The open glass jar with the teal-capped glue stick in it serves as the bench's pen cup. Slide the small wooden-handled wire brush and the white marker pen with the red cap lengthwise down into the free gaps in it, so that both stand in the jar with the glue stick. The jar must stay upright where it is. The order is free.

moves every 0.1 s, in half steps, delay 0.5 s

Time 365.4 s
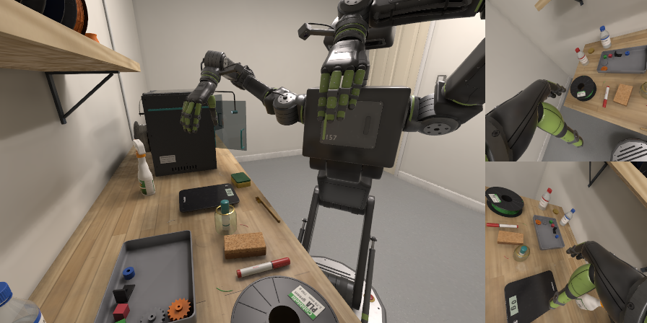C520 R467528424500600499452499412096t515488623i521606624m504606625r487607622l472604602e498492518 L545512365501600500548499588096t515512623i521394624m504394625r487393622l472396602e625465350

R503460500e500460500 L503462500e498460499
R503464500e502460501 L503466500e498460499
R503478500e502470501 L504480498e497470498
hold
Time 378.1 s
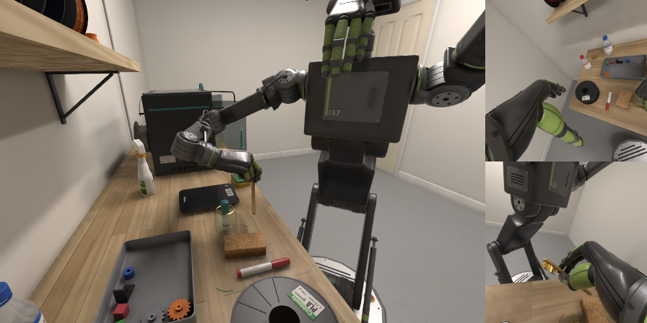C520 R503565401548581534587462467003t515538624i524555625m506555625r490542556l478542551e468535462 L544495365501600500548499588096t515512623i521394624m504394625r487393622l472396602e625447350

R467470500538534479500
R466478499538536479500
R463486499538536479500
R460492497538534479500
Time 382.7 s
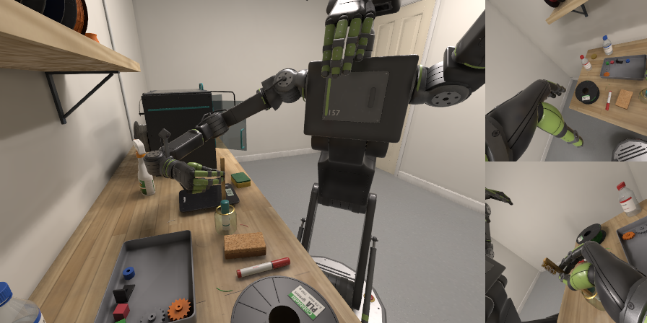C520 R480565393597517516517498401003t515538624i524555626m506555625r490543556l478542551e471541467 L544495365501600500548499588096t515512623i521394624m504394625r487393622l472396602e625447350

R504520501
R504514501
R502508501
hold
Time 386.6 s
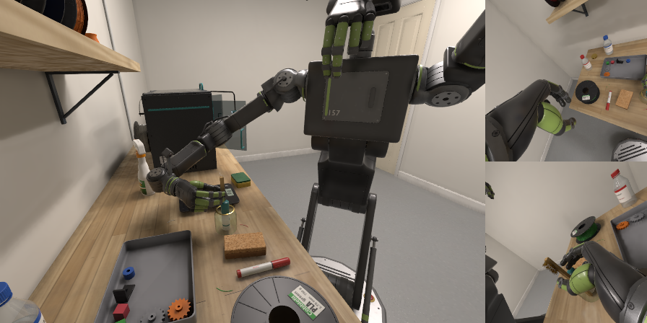C520 R479577393597517516517498401024t515527624i524567626m506567626r490540566l479539560e474546461 L545496365501600501543499590032t515477624i524429625m506430625r490460566l479461560e624447351

R456470519499514532500e478458546 L492540497501446498500
R467470520497516533500 L494542498500446500500e445506523
R476468522499516532500 L495542496502446501500e445518513
R482464524499516532500 L495544494502446501500e442540494
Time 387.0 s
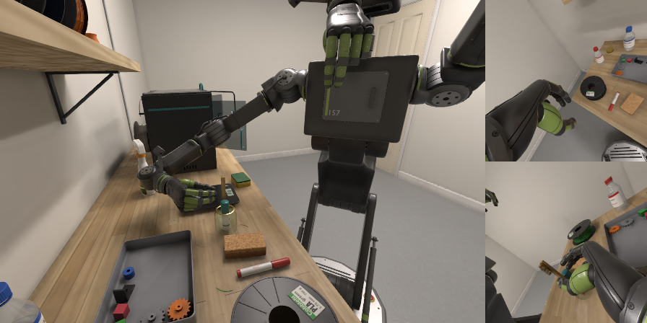C520 R470575393597522513514498401024t515527624i524567626m506567626r490540566l479539560e472544456 L543501364500600502515498599032t515477624i524429625m506430625r490460566l479461560e616446355

R488462529499516532500 L493546492503446500500e439560481
R492460531498514529500 L490546493503444500500e444560485
R500466527500508517500 L492546494502444501500e448560489
R504476521500504507500 L494548495500446500500e454558491
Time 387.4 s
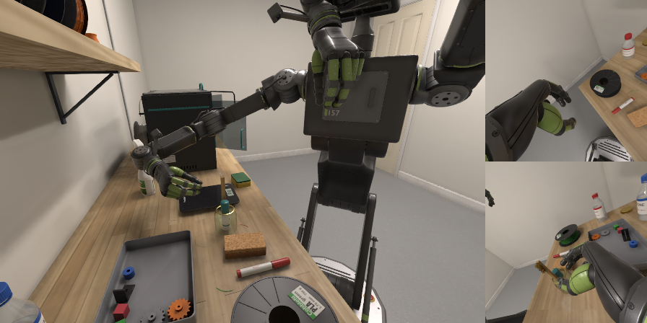C520 R460569396590544503503499400024t515527624i524567626m506567626r490540566l479539560e468534469 L541511363500600503474498597032t515477624i524429625m506430625r490460566l479461560e605448358

R504488511 L492548494500446500500e458556493
L492546494502446501500e462554494
L492548494503446500500
L492548494503446500500
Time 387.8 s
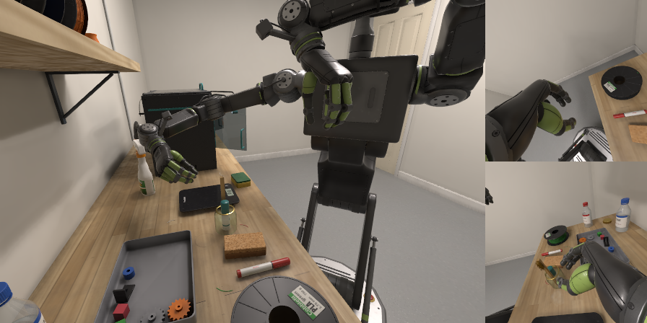C520 R458563402579561494494498400024t515527624i524567626m506567626r490540566l479539560e468521484 L539521362499600504437496578032t515477624i524429625m506430625r490460566l479461560e594460355

R504496501 L492546494500446500500
L494546495500446500500e478552496
L494548495502446501500e482558491
L491548496502446501500e486562492
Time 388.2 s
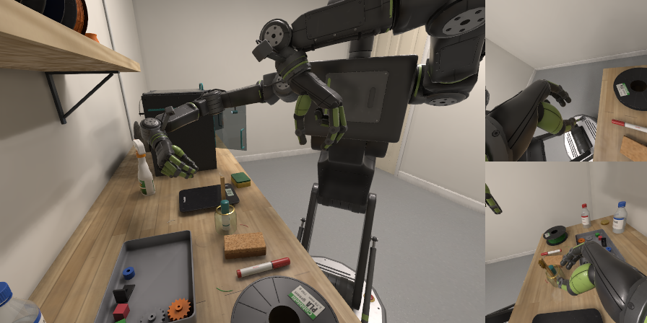C520 R458562403579561494493498400024t515527624i524567626m506567626r490540566l479539560e468519485 L536532360498600504412496547032t515477624i524429625m506430625r490460566l479461560e587471353

L492546494502446501500e489562492
L494546495502446501500e492560491
L494548495502444501500e496566489
L492548494500444500500e498562493
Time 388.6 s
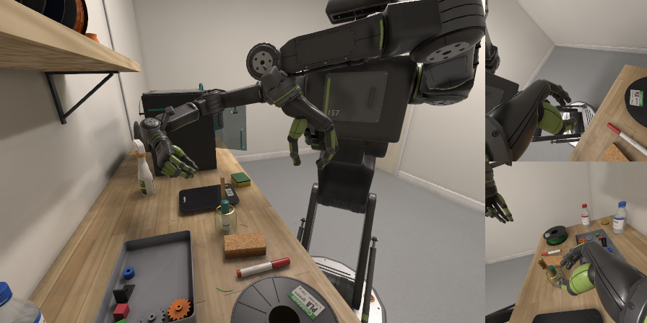C520 R458561403579561494493498400024t515527624i524567626m506567626r490540566l479539560e468519486 L533544359497600504400497502032t515477624i524429625m506430625r490460566l479461560e583482351

L492548494500446500500e501550496
L491548496502446501500e505538494
L491548496502446501500
L494546495502446501500
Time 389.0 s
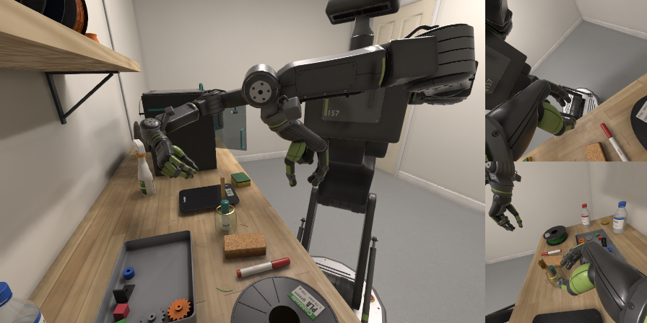C520 R458561403579561494494498400024t515527624i524567626m506567626r490540566l479539560e468519486 L531553358496600504406497467032t515477624i524429625m506430625r490460566l479461560e582496349

L494546495502446501500
L492548494502446501500
L491548496500446500500e520544490
L491546496500446500500e526546489
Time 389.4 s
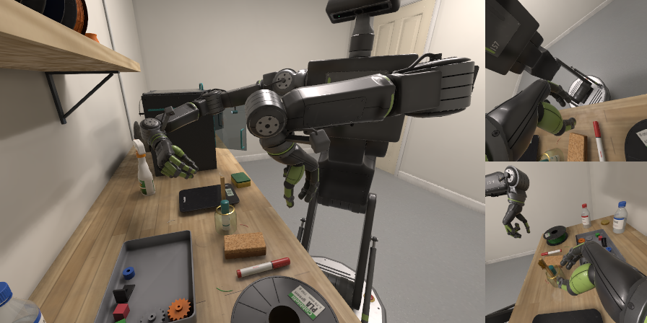C520 R458562403579561494494498400024t515527624i524567626m506567626r490540566l479539560e468519486 L528564357495600502427498432032t515477624i524429625m506430625r490460566l479461560e583505347

L492548497502446501500e528540486
L492548494500446503500
L494550495500446503500
L492550497502448501500
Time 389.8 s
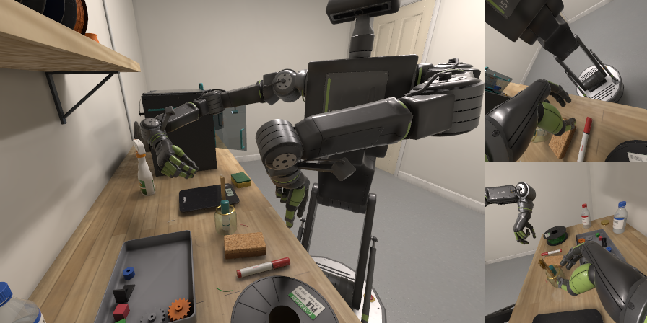C520 R458561403579561494494498400024t515527624i524567626m506567626r490540566l479539560e468519486 L525576355495600501465499406032t515477624i524429625m506430625r490460566l479461560e587513344

L492550497502452501500
L495548496500460500500
L498538499500478500500
L500526500
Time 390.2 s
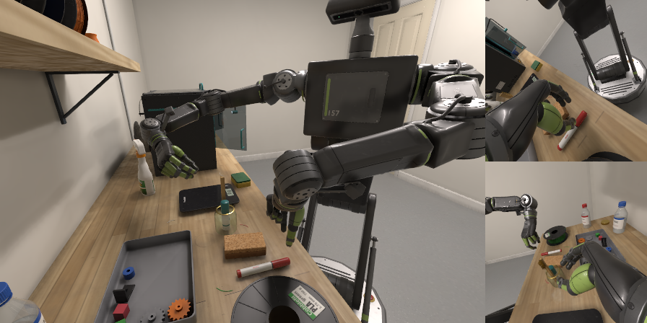C520 R458561403579561494494498400024t515527624i524567626m506567626r490540566l479539560e468519486 L523587354495600499505499400032t515477624i524429625m506430625r490460566l479461560e594521340

L502514501
L503504500499500502500
L503498500
hold
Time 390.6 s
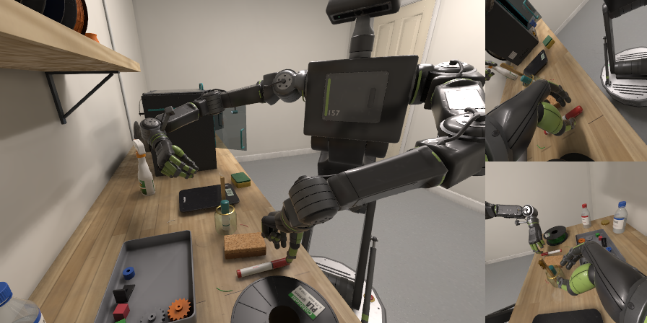C520 R458561403579561494494498400024t515527624i524567626m506567626r490540566l479539560e468519486 L522596353496600499528500404032t515477624i524429625m506430625r490460566l479461560e598526340

hold
hold
L503496502
L506494502
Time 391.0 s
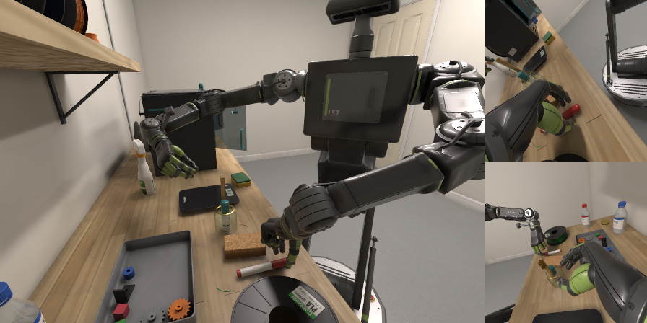C520 R458561403579561494494498400024t515527624i524567626m506567626r490540566l479539560e468519486 L522598353495600498528500404032t515477624i524429625m506430625r490460566l479461560e598528340

hold
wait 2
L502500504
L502502507
L504506508
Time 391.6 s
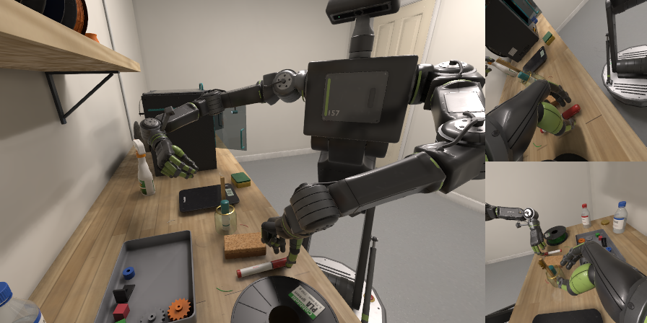C520 R458561403579561494494498400024t515527624i524567626m506567626r490540566l479539560e468519486 L522598353495600498528500404032t515477624i524429625m506430625r490460566l479461560e599527340

L504508505
L503508502
L503508502
L503510502
L502510501
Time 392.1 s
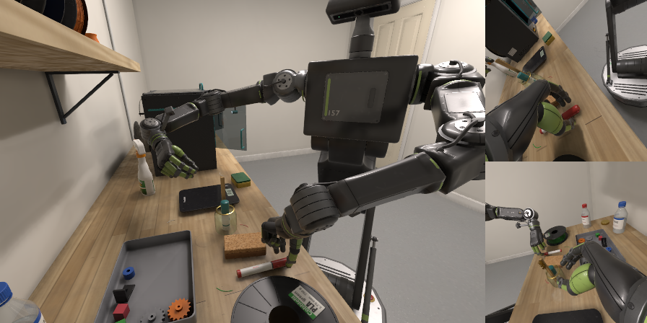C520 R458561403579561494494498400024t515527624i524567626m506567626r490540566l479539560e468519486 L522598354495600498528500404032t515477624i524429625m506430625r490460566l479461560e598528340

L503508500
L503508500
L504508501
L503508502
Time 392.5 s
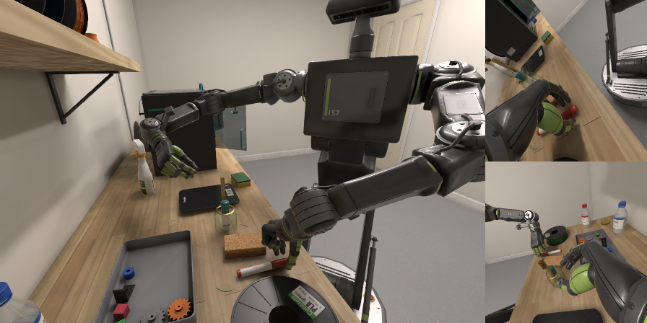C520 R458561403579561494494498400024t515527624i524567626m506567626r490540566l479539560e468519486 L522601354495600498528500404032t515477624i524429625m506430625r490460566l479461560e598529341

L502498501
hold
L503498500
hold
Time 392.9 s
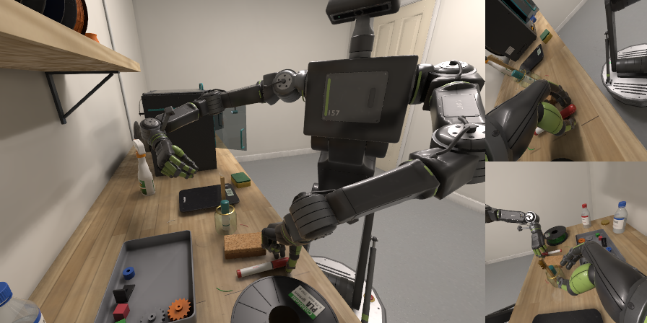C520 R458561403579561494494498400024t515527624i524567626m506567626r490540566l479539560e468519486 L522603354495600498528500404032t515477624i524430625m506430625r490460566l479461560e598531342

hold
hold
Lt500498500i500501500m500501500
L504496501t500495500i500505500m500504500
Lt500495500
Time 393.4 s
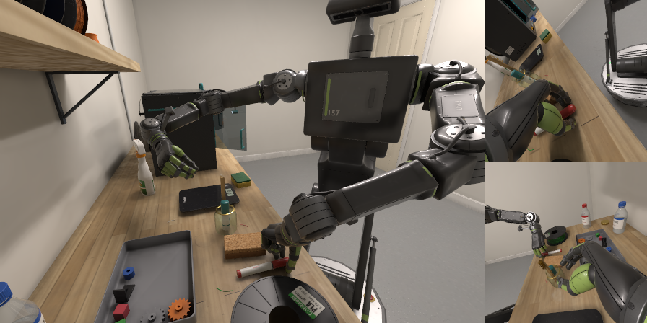C520 R458561403579561494494498400024t515527624i524567626m506567626r490540566l479539560e468519485 L522603354495600498528500404032t515477624i524429625m506430625r490460566l479461560e598531342

L502496501t500495500i500505500m500504500
L502496501t500496500i500505500m500504500
Lt500496500i500505500m500504500
Lt500496500i500505500m500504500
Lt500501500i500501500m500505500
Lt500495498i499503499m500501499r500500499
Lt501486496i499506498m500504498r500500497l500500498
